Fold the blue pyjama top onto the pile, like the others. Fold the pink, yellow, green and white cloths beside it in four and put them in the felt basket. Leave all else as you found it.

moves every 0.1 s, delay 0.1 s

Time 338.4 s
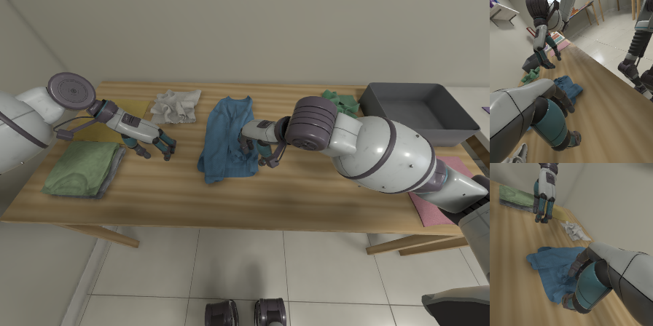C557 R503621336497600505436494576044t521526653i530590654m505591654e632600288 L426626341500600501400500500045t522474653i530409655m506410655e338566252 E495557

R446511487508512504500
R448513487508512504500
R454516489509512504500e448538496
R461519490509511504500e457532490
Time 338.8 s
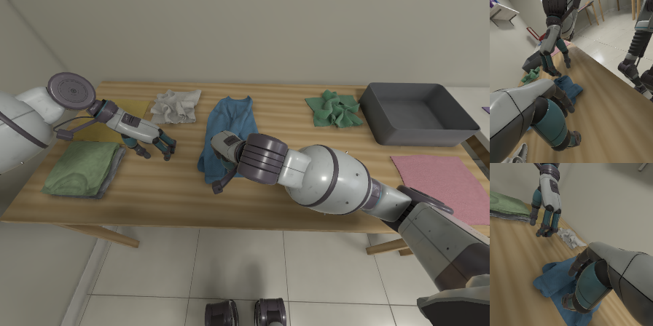C557 R481625331492598516452481585044t521526653i530590654m505591654e608619291 L426626341500600500400500500045t522474653i530409655m506410655e338566252 E495557

R474522493508511504500e470527484
R485524495507510504500
R493526497
R498524499
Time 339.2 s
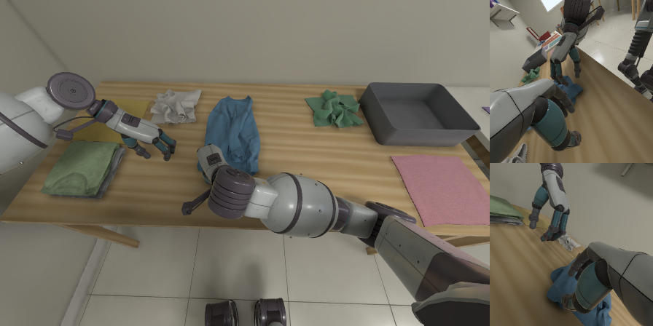C557 R471633329489595528467470589044t521526653i530590654m505591654e594631285 L426626341500600501400500500045t522474653i530409655m506410655e338566252 E495557

R501516500501500500500
hold
R500501500500500500500
R500500500
